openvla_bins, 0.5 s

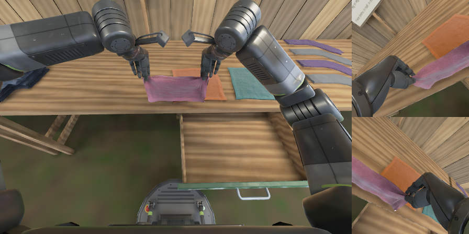R 115 -169 475, 0 56 83, -1 -83 56, 2, tips 17 35 124, 21 52 126, 4 51 126, -13 47 122, -28 48 109. L -120 -166 475, 0 57 82, 1 82 -57, 1, tips 15 -38 125, 21 -54 127, 2 -53 126, -13 -47 122, -27 -49 109. Base. Head 0 47. Camera 1263, 0 -56 -83

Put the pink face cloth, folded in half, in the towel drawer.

130 128 128 128 128 128 0 128 128 128 128 128 128 128 128 128 128 128 128 128 128 128 129 128 128 128 128 128 0 128 128 128 128 128 128 128 128 128 128 128 128 128 128 128 119 11 128 128 128
